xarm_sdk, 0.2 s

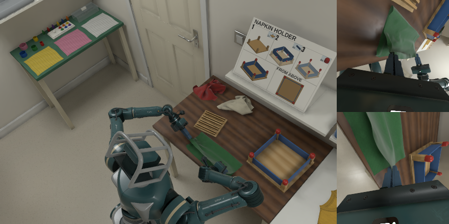R 418 -148 828, 64 -5 -77, 76 -6 64, 2. L 444 153 827, 2 -76 -65, 19 -63 75, 2. Base. Camera -169 -654 2369, 33 53 -78, 73 -67 -14
right.set_servo_cartesian([417.7, -147.6, 827.7, 140.0, 0.2, 85.5])
right.set_gripper_position(14)
left.set_servo_cartesian([444.1, 152.8, 827.2, 130.8, 7.5, 8.0])
left.set_gripper_position(13)
base.move(0.0, 0.0, 0.0)

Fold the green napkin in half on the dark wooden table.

right.set_servo_cartesian([411.0, -147.9, 816.9, 139.3, 0.1, 85.5])
right.set_gripper_position(18)
left.set_servo_cartesian([435.6, 152.5, 815.2, 130.7, 6.9, 7.5])
left.set_gripper_position(0)
base.move(0.1, 0.0, 0.0)
